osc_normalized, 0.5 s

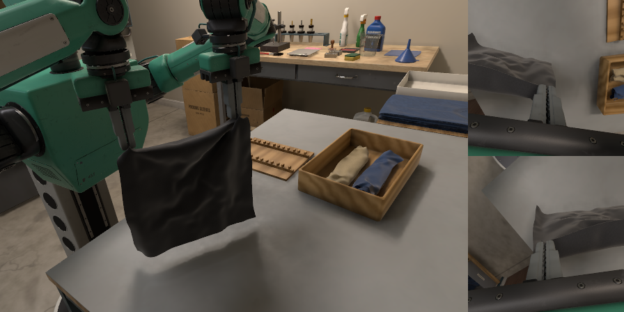R 420 -165 295, 0 -1 -100, 51 86 -1, 2. L 530 26 296, 2 0 -100, 50 86 0, 2. Base. Camera 827 -490 514, -45 76 -48, 88 48 -6

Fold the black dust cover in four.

[-0.009, -0.027, 0.211, 0.010, 0.003, 0.386, 1.00, -0.309, 0.102, 0.211, -0.004, 0.003, 0.375, 1.00, 0.000, 0.000, 0.000]
